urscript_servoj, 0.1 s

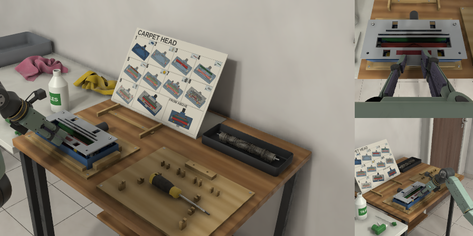R joints -114 65 65 138 102 86 -15, 571 256 70, 65 0 -76, 0 -100 0, 35. Torso joints 602. Base. Camera 20 -667 706, 68 55 -48, 65 -76 4
servoj([-1.9928, 1.1388, 1.1422, 2.4077, 1.7730, 1.4925, -0.2634])
rq_move(181)
set_torso([0.602])
set_base([0.000, 0.000, 0.0000])

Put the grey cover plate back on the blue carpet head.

servoj([-2.0009, 1.1306, 1.1508, 2.4126, 1.7795, 1.4892, -0.2580])
rq_move(255)
